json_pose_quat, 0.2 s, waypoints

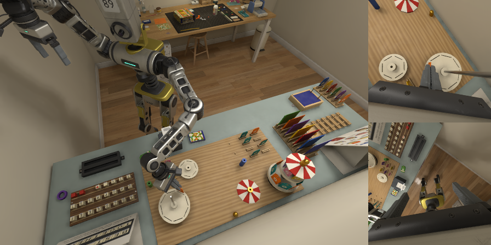R 398 -66 565, 0 0 -100, 0 -100 0, 110. L 530 497 149, -1 51 -86, 100 0 -1, 1. Base. Camera 682 620 921, -51 -27 -82, -44 90 -2
{"right": {"position": [0.398, -0.066, 0.565], "rotation": [0.001, -1.000, 0.001, -0.001], "gripper": 0.110}, "left": {"position": [0.530, 0.497, 0.149], "rotation": [0.191, -0.683, -0.680, -0.185], "gripper": 0.001}, "base": [0.000, 0.000, 0.000]}

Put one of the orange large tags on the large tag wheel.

{"right": {"position": [0.398, -0.067, 0.565]}, "left": {"position": [0.530, 0.498, 0.140], "rotation": [0.189, -0.684, -0.678, -0.189], "gripper": 0.000}}
